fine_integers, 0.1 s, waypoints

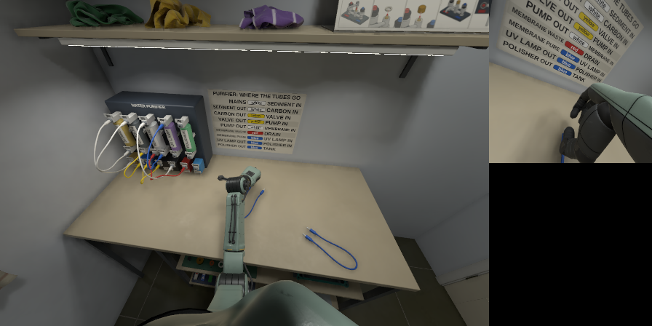R 418 -578 49, 15 -27 -95, 4 -96 28, 11, tips 22 35 129, 24 78 131, 8 53 89, -14 48 80. Base. Head -54 43. Camera 79 -67 756, 43 -59 -68, -81 -59 0
41753,-57800,4852,28501,932,2044,1054,2217,3549,12897,2360,7775,13060,775,5250,8940,-1370,4843,7952,0,0,0,-9436,7491

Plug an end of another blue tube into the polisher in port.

41446,-57035,4452,27576,-6033,3261,1074,2216,3540,12898,2369,7768,13083,769,5230,8929,-1371,4861,7904,8,0,0,-9546,7491
